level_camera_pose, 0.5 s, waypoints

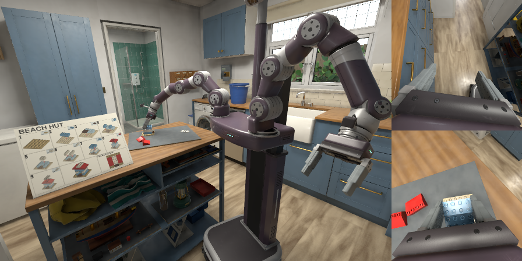R -416 385 1367, -52 85 -10, -19 0 98, 63. L 329 281 413, -60 74 -30, -41 3 91, 94. Base. Camera 464, -1 31 95, 100 4 0
R396596592448585490481500598063 L582570353440574470459503591094 B500500500

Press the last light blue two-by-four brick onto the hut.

R397601591451586490481501598051 L583571353
